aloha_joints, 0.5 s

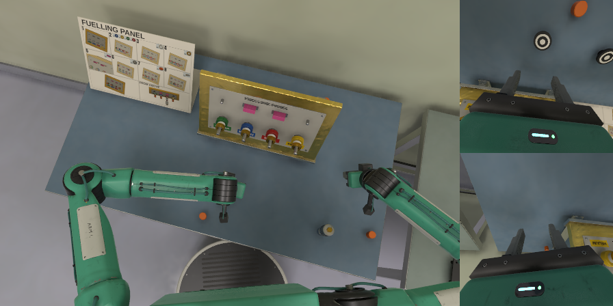R joints -1 82 -23 124 55 -61 44, 447 -442 148, 32 -1 -95, 0 100 -1, 51. L joints 70 20 -99 115 52 -81 80, 449 -18 133, 23 -8 -97, 33 94 0, 66. Torso joints 808. Base. Camera 239 -5 1324, 26 -2 -97, -8 -100 0
[1.222, 0.345, -1.733, 2.003, 0.903, -1.417, 1.403, 0.60, -0.024, 1.427, -0.409, 2.164, 0.953, -1.059, 0.764, 0.47, 0.808, 0.000, 0.000, 0.000]

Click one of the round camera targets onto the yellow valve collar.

[1.138, 0.334, -1.774, 1.894, 1.058, -1.391, 1.320, 0.60, -0.025, 1.425, -0.410, 2.162, 0.951, -1.058, 0.763, 0.47, 0.809, 0.000, 0.000, 0.000]
